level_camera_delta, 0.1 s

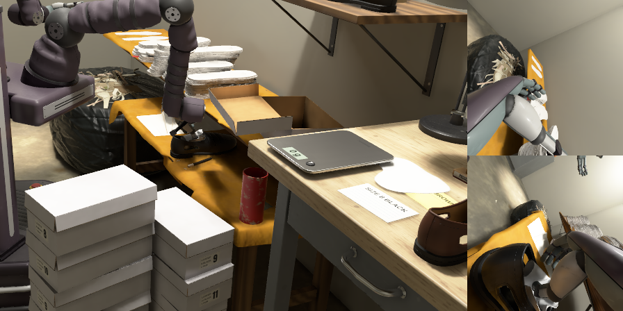R -99 769 1955, 28 81 51, -60 -26 75, 43, tips 14 14 139, 21 70 140, 4 72 140, -13 71 136, -27 73 121. L -571 404 2315, 94 -17 31, 24 -33 -91, 114, tips 15 24 137, 21 -109 141, 4 -109 141, -13 -110 136, -28 -111 118. Camera 829, 3 40 92, 100 -8 0

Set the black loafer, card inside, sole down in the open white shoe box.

R505509506501499502495t500502501i500497500m500495500r500497500l500497500 L500500500500500500500
